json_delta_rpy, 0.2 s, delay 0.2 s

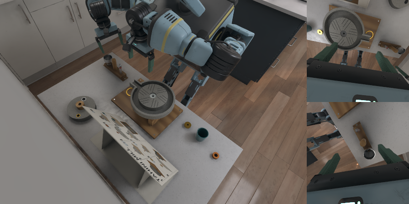R 363 -286 194, -7 19 -98, 96 -27 -12, 110. L 432 17 322, 0 0 -100, 0 -100 0, 110. Base. Camera 836 445 864, -44 -37 -82, -69 73 4

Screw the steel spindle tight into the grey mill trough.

{"right": {"position": {"x": 2.9, "y": 16.7, "z": -2.5}, "rotation": {"roll": -2.8, "pitch": -1.7, "yaw": 8.2}}}
